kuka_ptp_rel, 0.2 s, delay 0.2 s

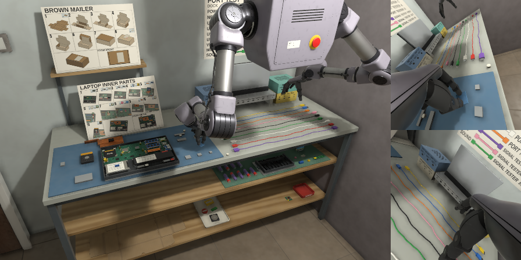R joints -37 43 125 26 -44 13, 320 -370 173, 0 0 -100, 97 25 0, 96, tips 15 -12 123, 26 105 124, 5 106 125, -16 106 122, -40 102 103. L joints -35 16 119 45 -62 -62, 215 239 64, -1 1 -100, -51 86 1, 2, tips 15 -34 125, 21 -57 126, 5 -45 62, -12 -43 56, -28 -39 51. Torso joints 628. Base. Camera -832 680 814, 80 -31 -52, -37 -93 0

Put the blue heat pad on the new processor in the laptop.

R: PTP_REL {A1 0.02, A2 -0.09, A3 0.01, A4 0.00, A5 -0.05, A6 -0.07}
L: PTP_REL {A1 -0.71, A2 6.78, A3 -2.69, A4 2.45, A5 8.39, A6 8.03}
L: GRIP(0.3)
